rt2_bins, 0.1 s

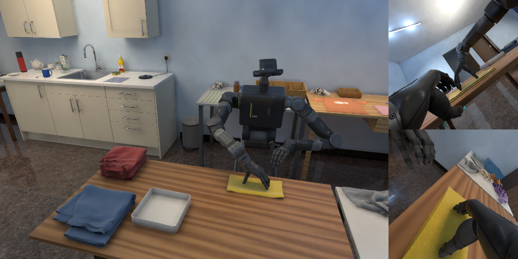R 629 -3 21, 0 1 -100, 1 100 1, 96, tips 15 -10 124, 21 104 125, 3 104 126, -12 105 122, -28 103 103. L 442 91 36, 76 -31 -57, -53 21 -82, 50, tips 15 -15 124, 21 -79 125, 4 -80 125, -12 -80 122, -28 -82 109. Base. Camera 1762 -29 843, -88 -23 -42, -24 97 -2

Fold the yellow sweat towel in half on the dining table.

0 128 128 128 128 128 128 0 128 128 128 128 128 128 128 128 128 128 128 128 128 128 128 128 128 128 128 128 128 122 128 128 128 128 128 128 128 128 128 128 128 128 128 128 128 128 128 128
